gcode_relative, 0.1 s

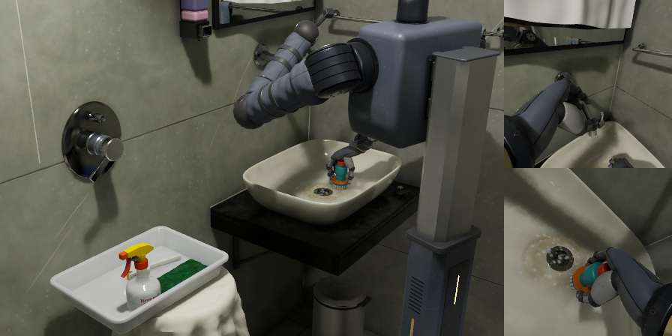R 515 -260 774, 0 0 -100, 96 28 0, 50, tips 15 14 124, 21 79 125, 5 79 125, -13 73 122, -27 75 109. L 573 -138 1213, 22 -64 -74, -97 -3 -26, 20, tips 15 -23 124, 16 -72 126, 6 -43 74, -10 -40 66, -22 -39 59. Base. Camera -911 1148 1622, 75 -54 -38, -58 -81 0

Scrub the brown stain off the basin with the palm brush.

T1 G91 G1 X9.4 Y0.9 Z-0.1 A0.0 B0.0 C0.0 S35.0
T2 G91 G1 X0.0 Y0.0 Z0.0 A0.0 B0.0 C0.0 S19.2
